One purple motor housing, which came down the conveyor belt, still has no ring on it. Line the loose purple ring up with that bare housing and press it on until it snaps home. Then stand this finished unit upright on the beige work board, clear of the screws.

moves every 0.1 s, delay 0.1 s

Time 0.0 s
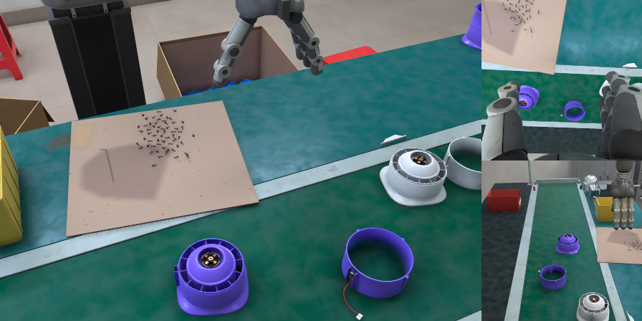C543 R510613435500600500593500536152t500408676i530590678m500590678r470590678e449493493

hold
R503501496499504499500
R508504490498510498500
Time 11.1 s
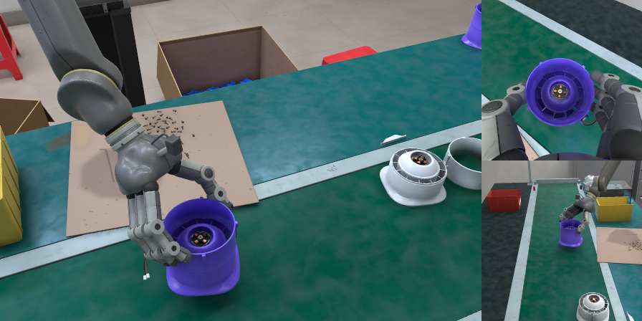C543 R477650371556572459441499419113t500428676i530560678m500564678r470562678e403521447

R463499538
R463500537
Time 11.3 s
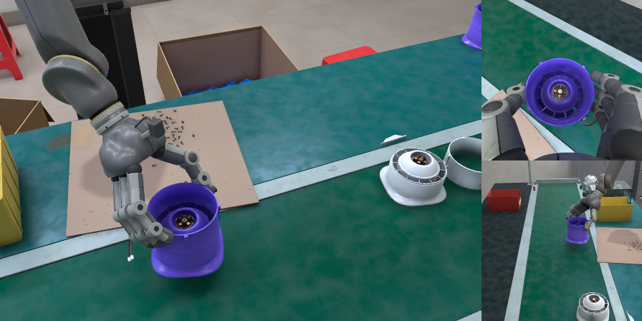C543 R469649379556572458441499419113t500428676i530560678m500564678r470562678e401515451

R463501537
R463501538e482487511
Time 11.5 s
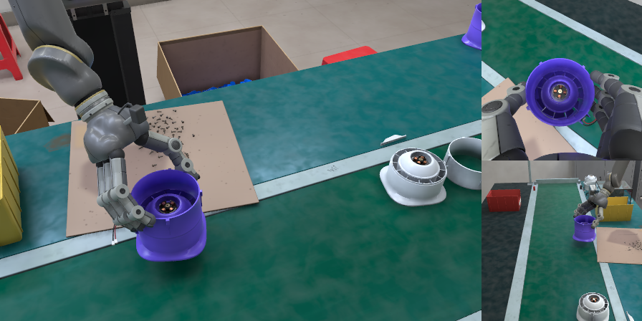C543 R461649387556571458441499419113t500428676i530560678m500564678r470562678e399511454

R464501538e479489511
R464502537
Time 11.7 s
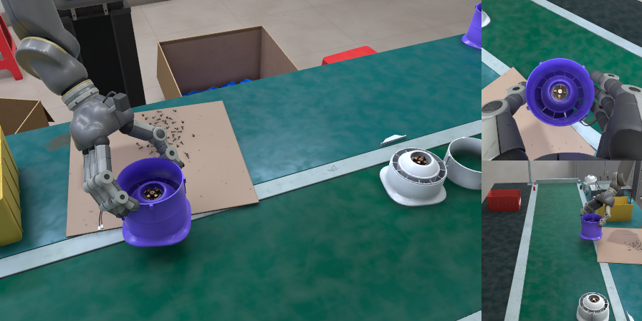C543 R453649396556571458441499419113t500428676i530560678m500564678r470562678e396508457

R464504537
R467509533
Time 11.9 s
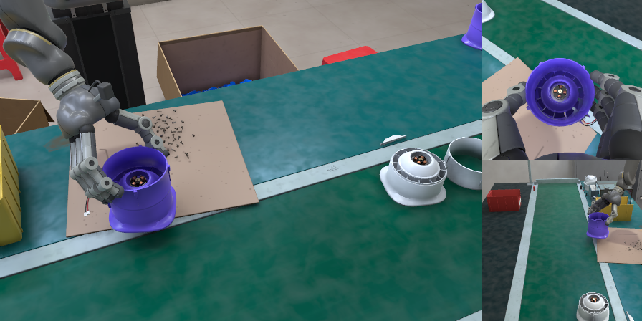C543 R446649404556571458441499419113t500428676i530560678m500564678r470562678e392506460

R472514529e480507498
R480516521
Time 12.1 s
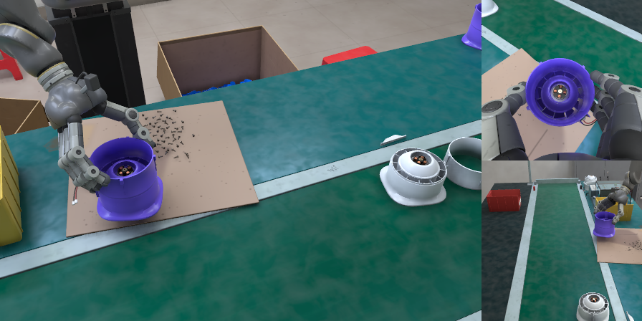C543 R438650412556571458441499419113t500428676i530560678m500564678r470562678e388505461

R487514513
R494508506
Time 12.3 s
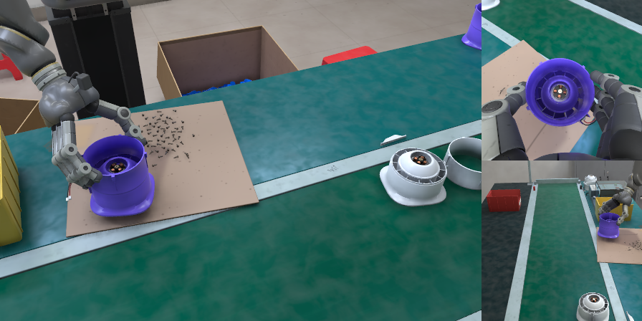C543 R433654417556571458441499419113t500428676i530560678m500564678r470562678e384507460

hold
hold
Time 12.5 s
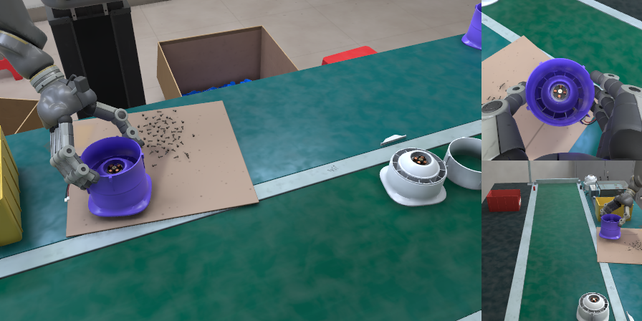C543 R432656418557571459442499419113t500428676i530560678m500564678r470562678e383509458

R500503500
R500507500
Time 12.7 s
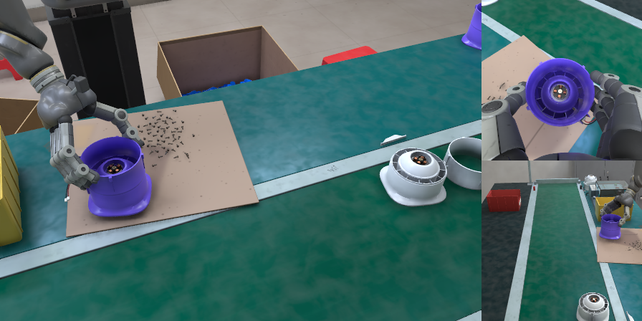C543 R432656418556571459442499419113t500428676i530560678m500564678r470562678e383509458

R500508500
R500506500
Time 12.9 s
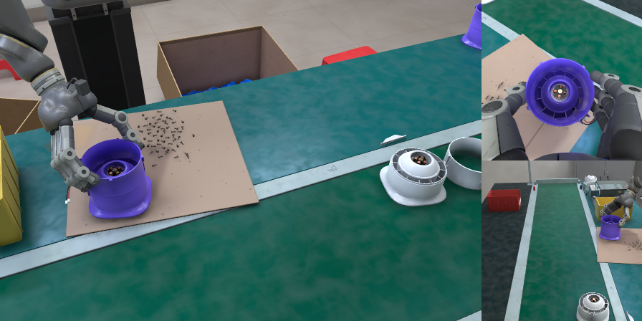C543 R432658418556572459442499419113t500428676i530560678m500564678r470562678e383510457

R500504500
R500502500
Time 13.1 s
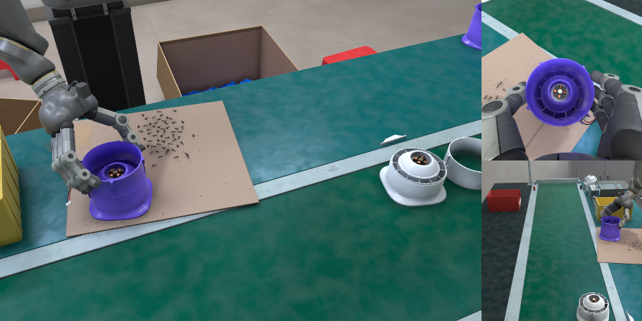C543 R432659418557571459442499419113t500428676i530560678m500564678r470562678e383512456

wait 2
R500501500t500523501i500488500m500487500r500488500
R500499500t500501500i500500501m500500501r500500501
R500498500t500499500i500501500m500501500r500501500
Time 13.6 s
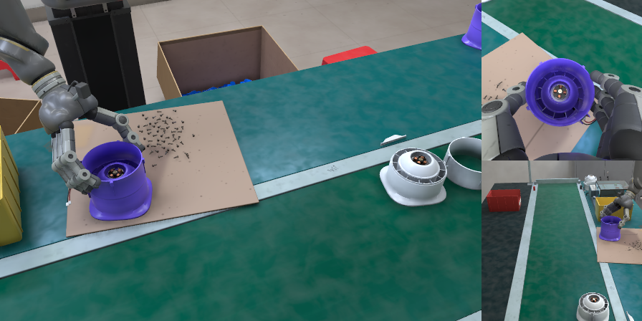C543 R432659418556571459442499419113t500428676i530560678m500565678r470562678e383512456

R500496501t500498500i500502500m500502500r500502500
R500488501t500497500i500503500m500503500r500503500
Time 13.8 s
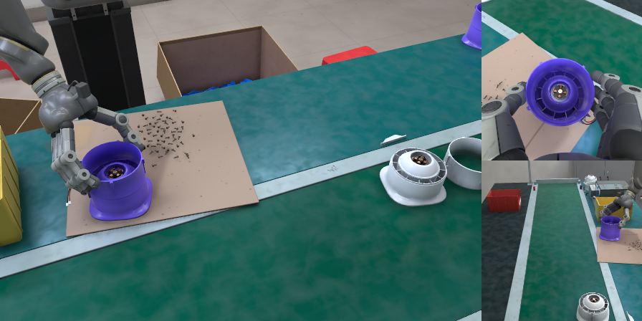C543 R432659418556572459442499419117t500426675i530562679m500567678r470563678e383512456

R499478501t500494500i500509500m500507500r500509500
R497466502t500486500i500517500m500515500r500517500e499470528
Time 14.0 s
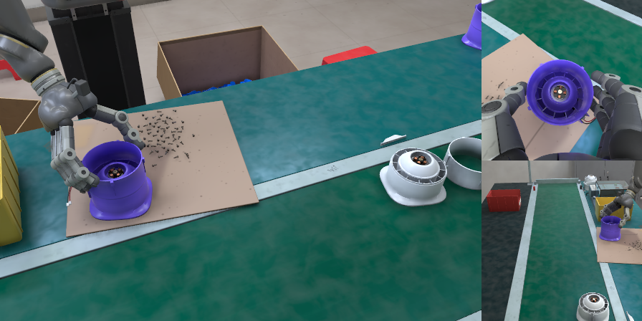C543 R432657418556572459442499419119t500425675i530563679m500568678r470565678e383510458

R496457503t500485500i500518500m500520500r500517500e500464538
R495455503t500487500i500518500m500514500r500517500e503464542
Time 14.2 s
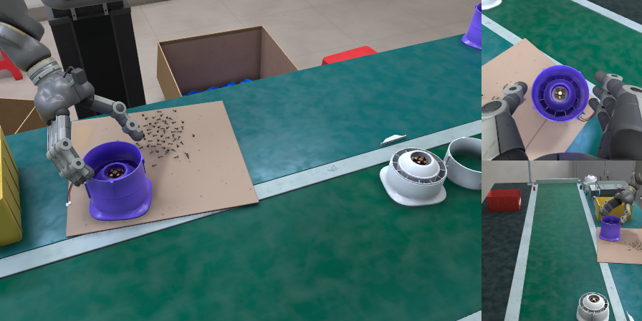C543 R431650419556572459442499419132t500420675i530571679m500574678r470573679e383503464

R497459503i500512499m500508500r500510500
R498470502r500506499
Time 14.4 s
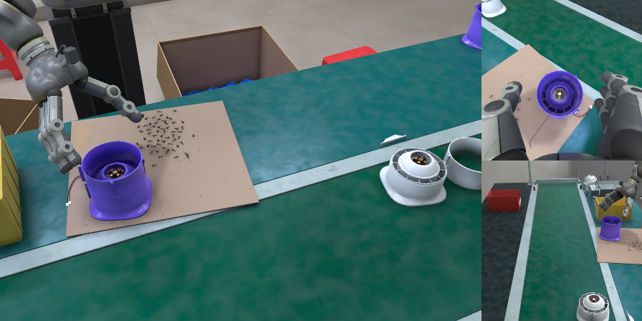C543 R430640419556572458441499419152t500410675i530584679m500588678r470585678e384495473

R498480501t500500501r500502500
R499490500i500501500r500501500
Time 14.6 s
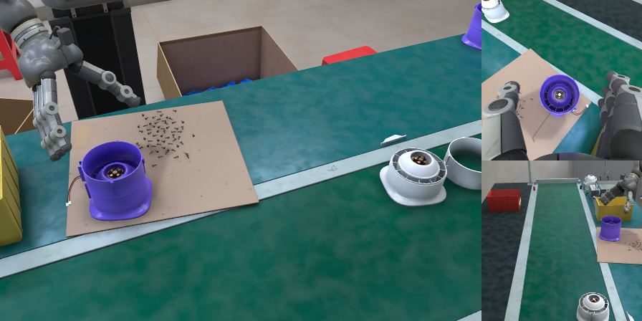C543 R430632420556572458441499419152t500407675i530589678m500590678r470590678e386489481

hold
hold
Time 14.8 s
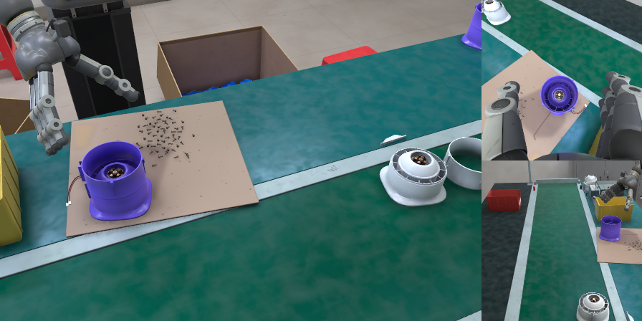C543 R429630420556572459441499419152t500407676i530590678m500590678r470591678e387488483

hold
hold
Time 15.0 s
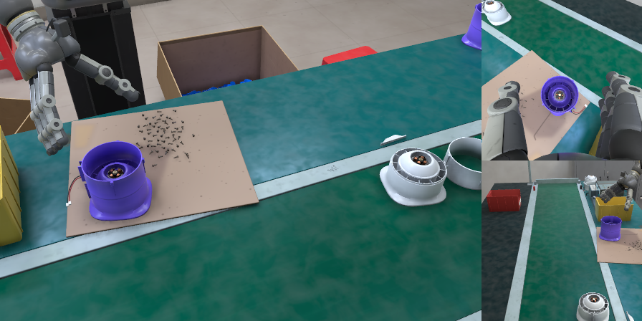C543 R429630420556572459442499419152t500407676i530591678m500590678r470591678e387488483

hold
hold
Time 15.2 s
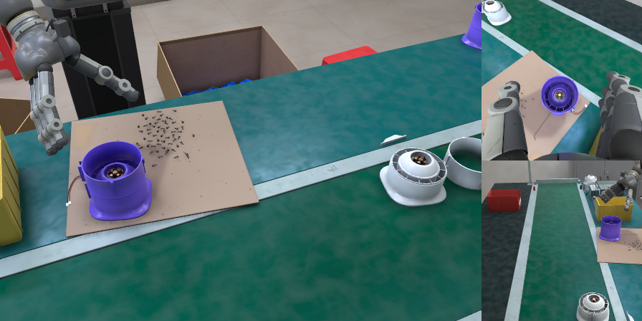C543 R429630420556572459442499419152t500407676i530591678m500590678r470591678e387488483

hold
hold
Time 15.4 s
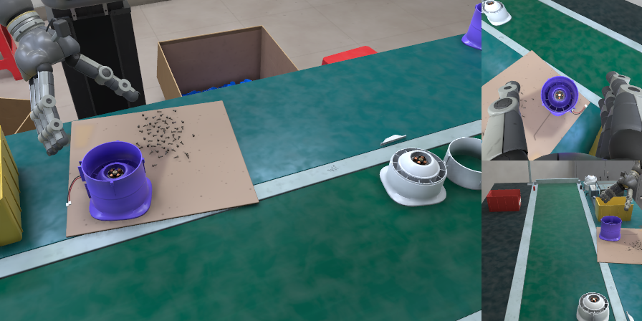C543 R429630420556572459442499419152t500407676i530591678m500590678r470591678e387488483

hold
hold
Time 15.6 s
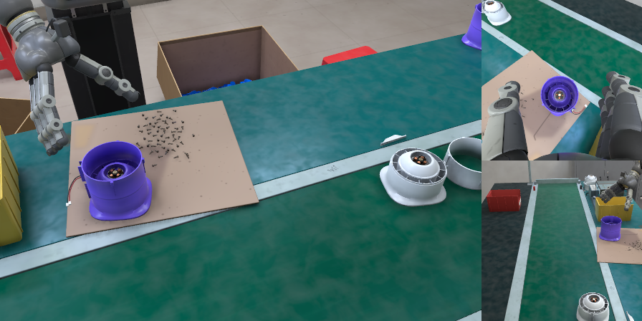C543 R429630420556572459442499419152t500407676i530591678m500590678r470591678e387488483

hold
hold
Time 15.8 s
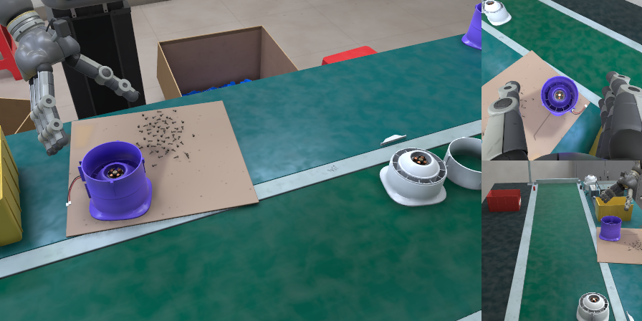C543 R429630420556572459442499419152t500407676i530591678m500590678r470591678e387488483

done
